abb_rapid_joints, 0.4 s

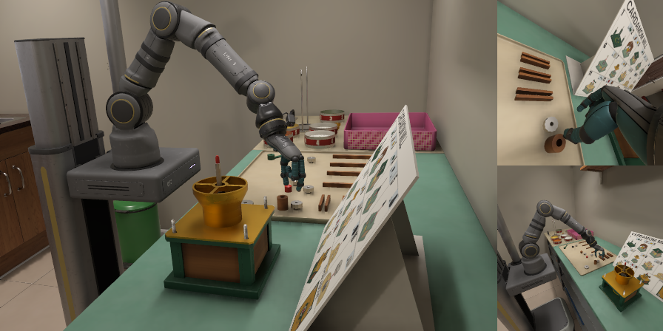R joints -9 27 -21 108 -38 21 72, 531 -129 874, 0 0 -100, 69 -72 0, 24, tips 13 14 105, 13 64 105, 5 36 62. Torso joints 509. Base. Camera 708 -1046 1203, -28 92 -29, 96 27 -6
MoveAbsJ [-8.8,27.2,-20.7,107.7,-38.4,21.0,72.1], vmax, fine, tool0;
g_MoveTo 23.7;
Set_thumb [12.6,14.1,104.8];
Set_index [13.0,64.4,105.1];
Set_middle [5.2,36.5,62.4];
Set_torso [509.2];
Set_base [0.0,0.0,0.0];

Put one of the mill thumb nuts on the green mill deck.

MoveAbsJ [-13.4,30.8,-22.8,106.9,-39.8,20.9,78.0], vmax, fine, tool0;
Set_thumb [12.8,14.2,105.0];
Set_index [13.0,64.5,105.1];
Set_middle [5.0,36.5,63.0];
